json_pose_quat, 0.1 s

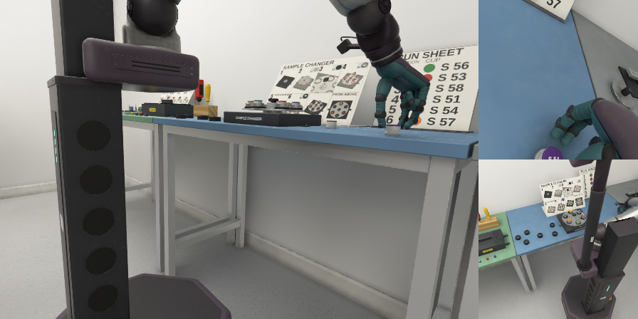R 436 -434 849, 0 0 -100, 93 -38 0, 46, tips 15 16 124, 24 77 125, 6 77 125, -10 41 66, -21 39 60. Base. Camera -217 -698 861, 62 77 -17, 78 -62 3
{"arm": {"position": [0.436, -0.434, 0.849], "rotation": [0.003, -0.830, -0.558, 0.000], "gripper": 0.046, "thumb": [0.015, 0.016, 0.124], "index": [0.024, 0.077, 0.125], "middle": [0.006, 0.077, 0.125], "ring": [-0.010, 0.041, 0.066], "little": [-0.021, 0.039, 0.060]}, "base": [0.000, 0.000, 0.000]}

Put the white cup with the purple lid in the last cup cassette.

{"arm": {"position": [0.435, -0.433, 0.849], "gripper": 0.024, "thumb": [0.015, 0.028, 0.124], "index": [0.024, 0.065, 0.125], "middle": [0.006, 0.065, 0.125], "ring": [-0.010, 0.040, 0.065], "little": [-0.022, 0.039, 0.059]}}
